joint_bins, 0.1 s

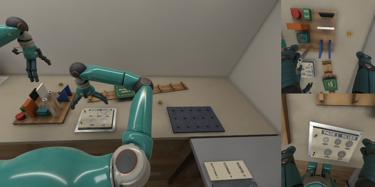R joints 120 42 -65 100 -82 100 -19, 463 -7 90, 0 -1 -100, 25 -97 1, 126, tips 0 -91 135, 12 90 136, -12 90 136. L joints 141 64 -92 63 -68 103 30, 608 262 219, 0 0 -100, 100 0 0, 126, tips 0 83 140, 12 -82 142, -12 -82 142. Torso joints 351. Base. Camera -32 -229 651, 72 -9 -68, -6 -100 6

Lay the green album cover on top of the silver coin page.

126 136 128 123 128 129 137 255 128 127 128 128 128 128 128 128 128 128 128 128 128 128 128 128 254 128 128 128 128 128 128 128 128 128 128 128 128 128
